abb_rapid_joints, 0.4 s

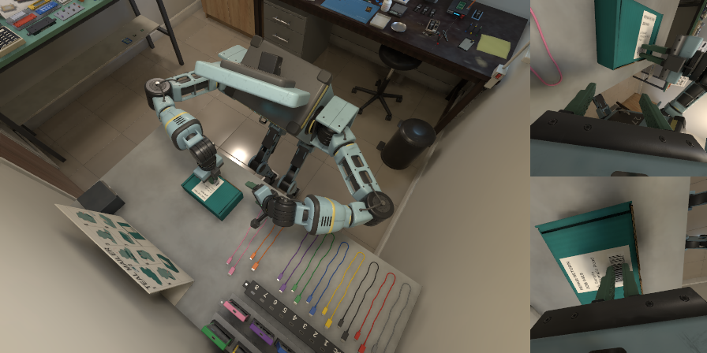R joints 136 20 -95 102 -80 86 -9, 475 -37 925, 4 1 -100, -100 0 -4, 14. L joints 119 61 -77 113 -48 69 -145, 440 153 988, -16 -74 -65, -15 -63 76, 78. Torso joints 336. Base. Camera 702 416 1883, -34 -27 -90, -61 79 -1
T_ROB_R: MoveAbsJ [135.7,20.1,-95.3,102.0,-79.7,85.8,-9.0], vmax, fine, tool0;
T_ROB_R: g_MoveTo 14.1;
T_ROB_L: MoveAbsJ [118.9,60.7,-76.6,112.7,-48.5,68.7,-144.7], vmax, fine, tool0;
T_ROB_L: g_MoveTo 77.6;
Set_torso [336.3];
Set_base [0.0,0.0,0.0];

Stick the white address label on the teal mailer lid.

T_ROB_R: MoveAbsJ [137.1,20.0,-95.5,101.3,-78.1,86.0,-9.8], vmax, fine, tool0;
T_ROB_L: MoveAbsJ [118.6,60.7,-76.7,112.6,-48.6,68.6,-144.9], vmax, fine, tool0;
Set_torso [338.2];
Set_base [0.0,0.1,0.0];
